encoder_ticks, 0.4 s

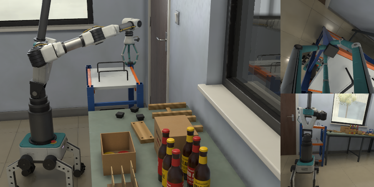R joints 121 -20 -103 34 -70 97 -48, 623 233 895, 2 -9 -100, 18 -98 10, 24, tips 0 -9 192, 24 4 196, -22 4 196. Torso joints 173. Base. Camera 809 -2407 1620, -4 94 -34, 100 4 -1
3428,1824,878,2437,1252,3150,1503,24,0,-9,192,24,4,196,-22,4,196,173,0,0,2048

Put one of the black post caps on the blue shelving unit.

3422,1828,876,2443,1249,3147,1505,36,0,12,183,-27,-16,172,26,-15,172,172,0,0,2048
